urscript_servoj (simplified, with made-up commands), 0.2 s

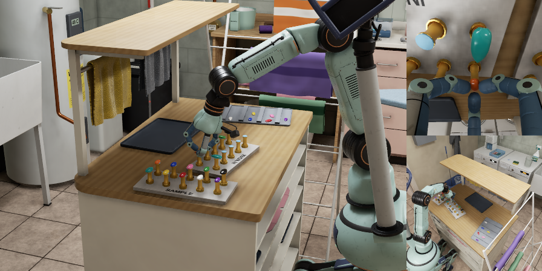R joints -26 2 105 -20 46 -18, 470 164 907, 32 -3 -95, 56 81 17, 11, tips 0 -14 132, 14 8 132, -9 5 130. Torso joints 83. Base. Camera -60 1735 1600, 29 -89 -36, -95 -31 0
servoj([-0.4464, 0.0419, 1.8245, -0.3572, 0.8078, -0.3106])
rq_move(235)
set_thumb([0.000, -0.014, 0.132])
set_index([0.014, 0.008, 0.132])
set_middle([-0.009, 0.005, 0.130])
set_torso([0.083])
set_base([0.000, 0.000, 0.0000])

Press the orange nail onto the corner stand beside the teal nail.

servoj([-0.4462, 0.0449, 1.8252, -0.3582, 0.8061, -0.3092])
rq_move(228)
set_thumb([0.000, -0.017, 0.132])
set_index([0.016, 0.009, 0.132])
set_middle([-0.011, 0.007, 0.130])
